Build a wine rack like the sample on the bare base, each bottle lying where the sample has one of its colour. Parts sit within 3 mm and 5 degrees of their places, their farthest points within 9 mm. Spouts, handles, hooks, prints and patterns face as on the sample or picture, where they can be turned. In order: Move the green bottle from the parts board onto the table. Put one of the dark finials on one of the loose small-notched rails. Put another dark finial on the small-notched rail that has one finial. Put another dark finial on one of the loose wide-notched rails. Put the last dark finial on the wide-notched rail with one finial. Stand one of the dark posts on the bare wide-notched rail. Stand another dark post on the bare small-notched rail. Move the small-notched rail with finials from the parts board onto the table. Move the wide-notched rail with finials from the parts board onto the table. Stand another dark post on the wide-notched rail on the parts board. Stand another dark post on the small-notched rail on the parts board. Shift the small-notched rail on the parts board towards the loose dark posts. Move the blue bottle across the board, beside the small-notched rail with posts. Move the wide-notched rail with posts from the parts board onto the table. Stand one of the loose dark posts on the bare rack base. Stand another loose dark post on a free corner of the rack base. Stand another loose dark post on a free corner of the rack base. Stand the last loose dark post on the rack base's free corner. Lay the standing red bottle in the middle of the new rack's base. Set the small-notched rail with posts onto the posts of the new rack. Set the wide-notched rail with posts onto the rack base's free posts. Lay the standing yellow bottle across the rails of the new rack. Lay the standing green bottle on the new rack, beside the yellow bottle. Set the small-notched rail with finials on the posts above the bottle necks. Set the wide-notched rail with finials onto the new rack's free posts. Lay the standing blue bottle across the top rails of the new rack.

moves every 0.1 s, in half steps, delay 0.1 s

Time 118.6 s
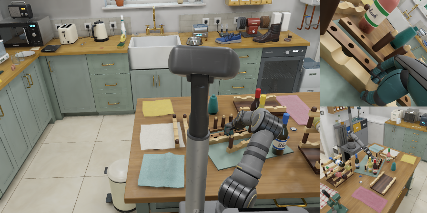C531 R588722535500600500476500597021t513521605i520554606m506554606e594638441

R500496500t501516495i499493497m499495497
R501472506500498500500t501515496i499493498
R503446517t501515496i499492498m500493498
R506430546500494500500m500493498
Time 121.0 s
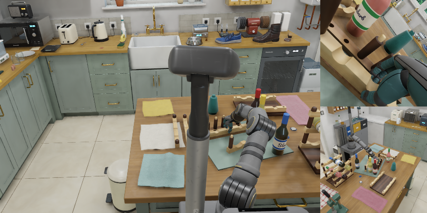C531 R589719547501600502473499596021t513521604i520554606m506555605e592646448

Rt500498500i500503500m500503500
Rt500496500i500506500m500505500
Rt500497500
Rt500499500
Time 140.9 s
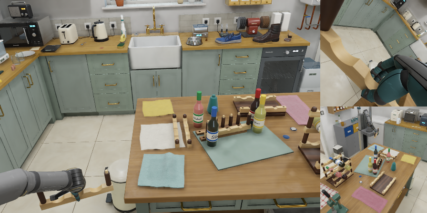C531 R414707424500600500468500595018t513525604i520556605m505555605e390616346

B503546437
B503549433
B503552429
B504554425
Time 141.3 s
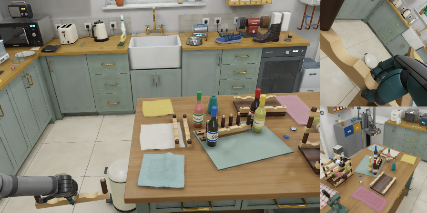C531 R411707419500600500487500599018t513525604i520556605m505555605e371616347

B504557422
B504558420
B504560418
B505561416
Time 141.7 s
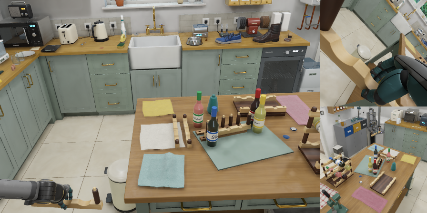C531 R405707415500600500511500599018t513525604i520556605m505555605e349616354

B505562415
B505561415
B505561416
B505561417
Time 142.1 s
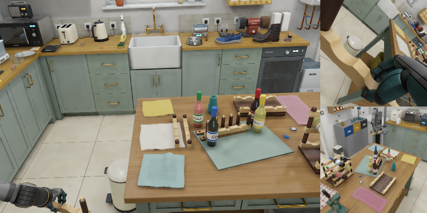C531 R398707412500600500536500593018t513525604i520556605m505555605e329616367

B504560418
B504558420
B504556423
B504554426
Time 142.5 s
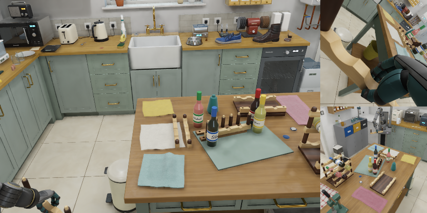C531 R391707410500600500558500582018t513525604i520556605m505555605e313616384

B503551429
B503548433
B503545438
B502542443
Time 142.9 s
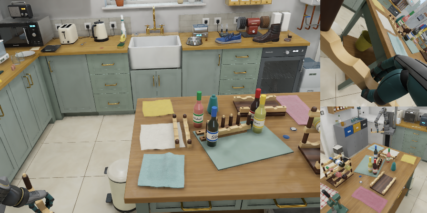C531 R385707410500600500572500570018t513525604i520556605m505555605e305616397

B502538448
B501533454
B501529460
B501525466
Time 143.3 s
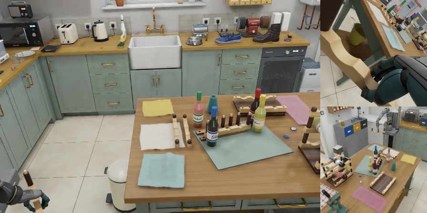C531 R381707412500600500582500557018t513525604i520556605m505555605e299616411

B501520473
B500515480
Rt500514496 B500510486
B500505493
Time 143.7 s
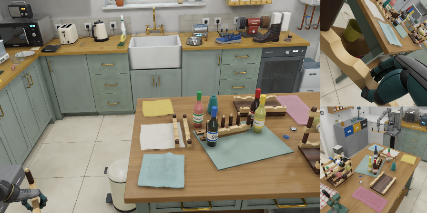C531 R378707413500600500587500550018t513525604i520556605m505555605e297616419

B500503498
B500505500
B500510500
B500516500
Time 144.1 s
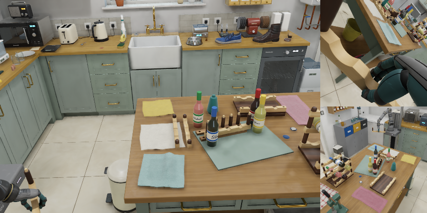C531 R378707413500600500587500549018t512525604i520555605m505556605e297616422

B500522500
B500527500
B500532500
B500537500
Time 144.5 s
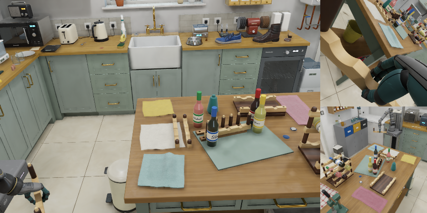C531 R378707424500600500587500549018t512525604i520555605m505556605e297616433

B500542500
B500546500
B500550500
B500554500
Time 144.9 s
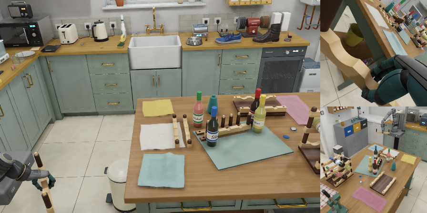C531 R378707442500600500587500549018t512525604i520555605m505556605e296616453

B500557500
B500561500
B500564500
B500567500
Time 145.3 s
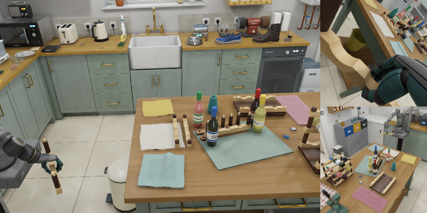C531 R377707464500600500587500549018t512525604i520555605m505556605e296616472

B500569500
B500571500
B500572500
B500573500
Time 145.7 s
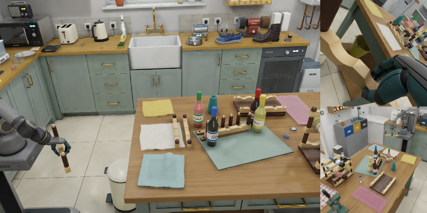C531 R377707494500600500587500549018t512525604i520555605m505556605e295616502

B500574500
B500575500
B500574500
B500574500
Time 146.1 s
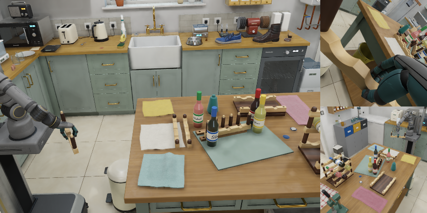C531 R376707527500600500587500549018t512525604i520555605m505556605e295616534

B500573500
B500572500
B500570500
B500568500
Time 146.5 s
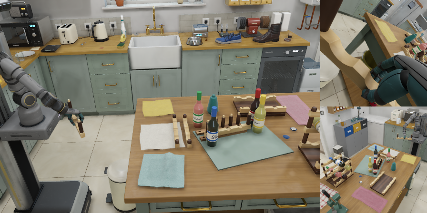C531 R376707559500600500587500549018t512525604i520555605m505556605e294616566

B500566500
B500563500
B500560500
B500557500
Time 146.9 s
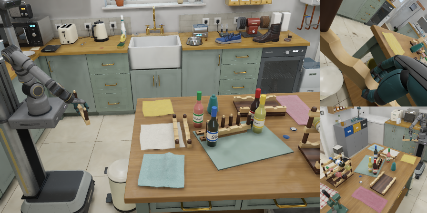C531 R375707591500600500587500549018t512525604i520555605m505556605e294616602

B500553500
B500549500
B500544500
B500540500
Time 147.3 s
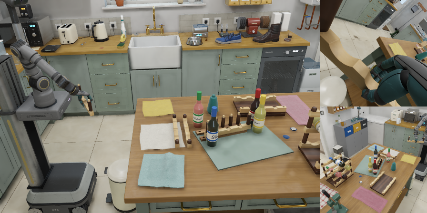C531 R375707613500600500587500549018t512525604i520555605m505556605e294616623

B500535500
B500530500
Rt502514496 B500525500
B500520500
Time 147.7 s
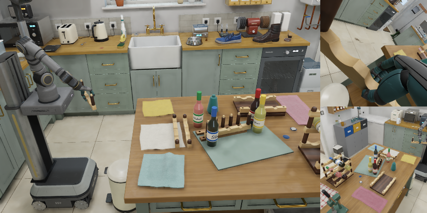C531 R375707627500600500587500549018t512525604i520555605m505556605e293616634

B500515500
B500509500
B500504500
B500503497
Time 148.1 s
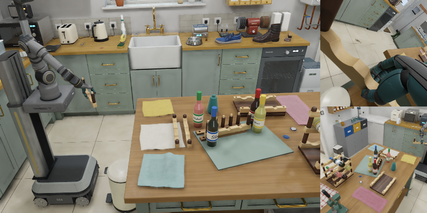C531 R375707634500600500587500549018t513525604i520555605m505555605e293616641

B500506491
B500511484
B500517478
B500522471
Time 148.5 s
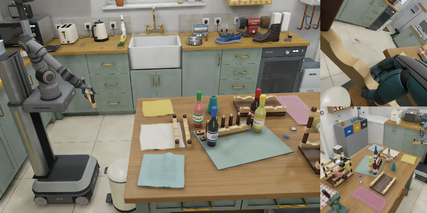C531 R374707633500600500589500547018t513525604i520555605m505555605e293616643

B501526465
B502530459
B502534453
B502538447
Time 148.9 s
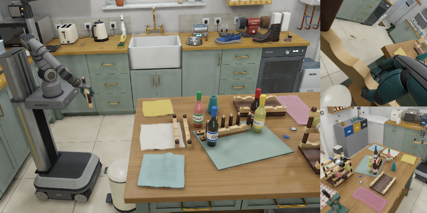C531 R371707635500600500593500536018t513525604i520555605m505555605e291616657

B502542441
B502546437
B503549433
B503552429
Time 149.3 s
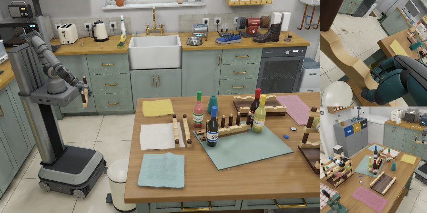C531 R366707638500600500598500521018t513525604i520555605m505555605e291616670

B504554425
B504556422
B504558420
B504560418
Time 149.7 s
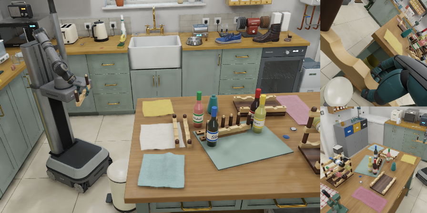C531 R362707643500600500600500498018t513525604i520555605m505555605e296616690

B505561416
B505561415
B505561415
B505561416
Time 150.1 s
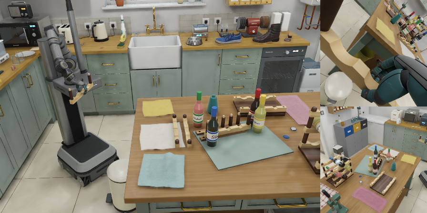C531 R358707649500600500596500473018t513525604i520555605m505555605e306616712

B505561417
B504560418
B504558419
B504556422
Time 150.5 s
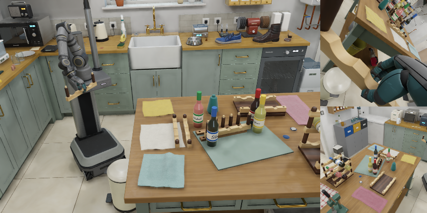C531 R356707658500600500585500447018t513525604i520555605m505555605e325616734

B504554425
B504552429
B503549433
B503546437
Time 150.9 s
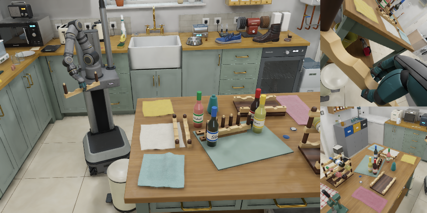C531 R356707664500600500571500430018t513525604i520555605m505555605e342616745

B502542441
B502538447
B501534453
B501530458
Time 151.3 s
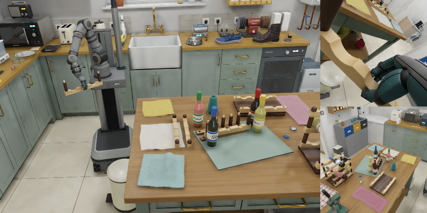C531 R356707669500600500558500418018t513525604i520555605m505555605e357616751

B501526464
B501521471
B500516478
B500511484
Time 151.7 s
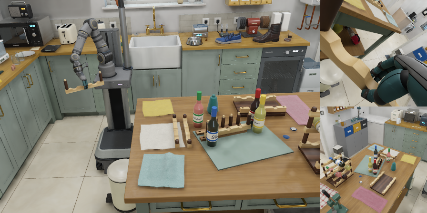C531 R357707672500600500549500413018t513525604i520555605m505555605e365616753

B500507491
hold
Rt500514496
hold
